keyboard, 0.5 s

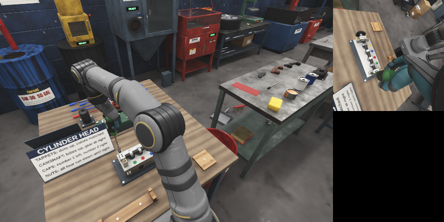R -219 445 450, -33 92 23, 77 40 -49, 32, tips 13 17 104, 20 61 105, 5 63 105. Base. Camera 754, 0 65 76, 100 0 0

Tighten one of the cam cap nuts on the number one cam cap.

> f1 w1 i1 q26 l1 z6 thumb 0 -10 1 index 0 6 1 middle 0 8 1
